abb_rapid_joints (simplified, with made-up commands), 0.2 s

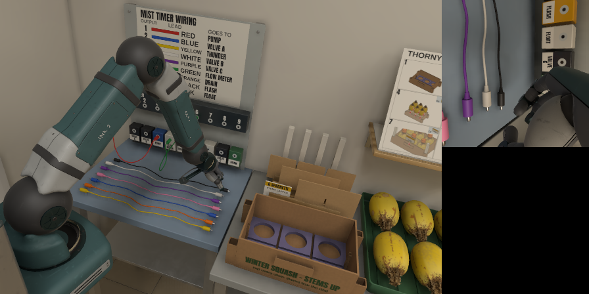R joints 9 42 113 -17 -59, 622 -108 68, 23 -56 -80, 80 57 -17, 9, tips 18 30 106, 18 65 108, 7 44 74. Torso joints 705. Camera -190 -500 779, 76 39 -52, 50 -86 9
MoveAbsJ [8.7,41.5,113.2,-16.9,-59.5], v10, fine, tool0;
g_MoveTo 9.4;
Set_thumb [17.7,29.8,106.0];
Set_index [17.9,64.6,107.9];
Set_middle [6.6,43.7,73.9];
Set_torso [704.9];

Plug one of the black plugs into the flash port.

MoveAbsJ [7.7,48.5,105.5,-17.5,-56.2], v300, fine, tool0;
g_MoveTo 9.1;
Set_thumb [18.3,29.8,106.8];
Set_index [17.9,64.6,107.8];
Set_middle [6.6,43.7,74.0];
